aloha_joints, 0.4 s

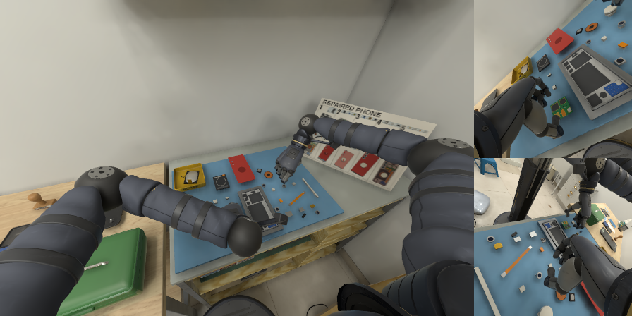R joints 87 58 -98 82 126 -87 -105, 475 -313 969, 0 0 -100, -56 83 0, 11, tips 18 28 107, 18 65 108, 6 43 74, -9 40 66, -21 39 60. L joints 81 -1 -107 118 43 -102 125, 362 -74 928, 2 0 -100, -100 -7 -2, 29, tips 16 -17 107, 16 -77 107, 6 -44 74, -10 -40 66, -21 -39 60. Torso joints 740. Base. Camera 131 -20 1457, 71 -18 -68, -24 -97 0
[1.412, -0.012, -1.871, 2.061, 0.743, -1.786, 2.180, 0.30, 0.016, -0.017, 0.107, 0.016, -0.077, 0.107, 0.006, -0.044, 0.074, -0.010, -0.040, 0.066, -0.021, -0.039, 0.060, 1.510, 1.017, -1.717, 1.433, 2.198, -1.517, -1.834, 0.12, 0.018, 0.028, 0.107, 0.018, 0.065, 0.108, 0.006, 0.043, 0.074, -0.009, 0.040, 0.066, -0.021, 0.039, 0.060, 0.740, 0.000, 0.000, 0.000]

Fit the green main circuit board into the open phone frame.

[1.370, -0.015, -1.919, 2.032, 0.689, -1.760, 2.190, 0.30, 0.016, -0.016, 0.106, 0.016, -0.077, 0.107, 0.007, -0.044, 0.075, -0.010, -0.040, 0.066, -0.021, -0.039, 0.060, 1.510, 1.016, -1.717, 1.433, 2.198, -1.517, -1.834, 0.12, 0.017, 0.028, 0.107, 0.017, 0.065, 0.108, 0.006, 0.043, 0.074, -0.010, 0.040, 0.066, -0.021, 0.039, 0.060, 0.740, 0.000, 0.000, 0.000]
